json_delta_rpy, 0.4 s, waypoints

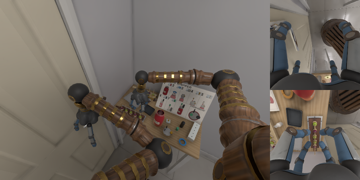R 603 -144 166, 1 3 -100, -9 100 3, 50, tips 0 -35 179, 35 0 179, 0 35 179, -35 0 179. L 470 159 222, 0 0 -100, 0 -100 0, 195, tips 0 110 179, 110 0 179, 0 -110 179, -110 0 179. Base. Camera 118 -19 811, 72 -13 -68, -19 -98 0

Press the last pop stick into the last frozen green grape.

{"right": {"position": {"x": 13.6, "y": 15.6, "z": 42.9}, "rotation": {"roll": -0.1, "pitch": 0.2, "yaw": 0.0}, "thumb": {"thumb_x": 0.0, "thumb_y": -0.3, "thumb_z": -0.3}, "index": {"index_x": 0.5, "index_y": 0.0, "index_z": 0.4}, "middle": {"middle_x": 0.0, "middle_y": 0.2, "middle_z": 0.0}, "ring": {"ring_x": 0.6, "ring_y": 0.0, "ring_z": -0.3}}, "left": {"position": {"x": 0.2, "y": 0.4, "z": -0.2}}, "base": {"forward": -0.1, "left": 0.0, "turn_left": 0.0}}
